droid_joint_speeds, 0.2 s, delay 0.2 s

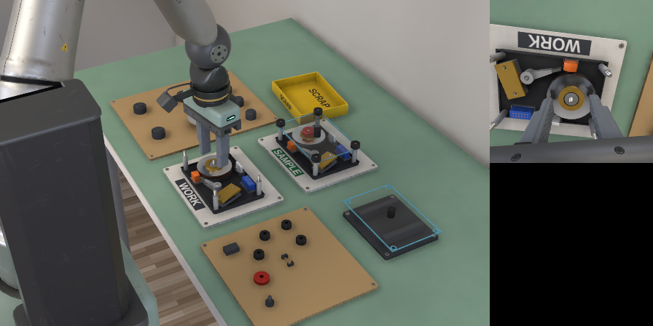R joints 41 31 -23 126 27 27 -7, 232 -351 856, 0 0 -100, 98 20 0, 43. Torso joints 529. Base. Camera -770 95 1657, 71 -36 -60, -46 -89 -2

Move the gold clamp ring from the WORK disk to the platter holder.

[0.09, 0.11, 0.10, 0.00, 0.08, -0.12, -0.08, 0.61, 0.000, 0.000, 0.000, 0.00]
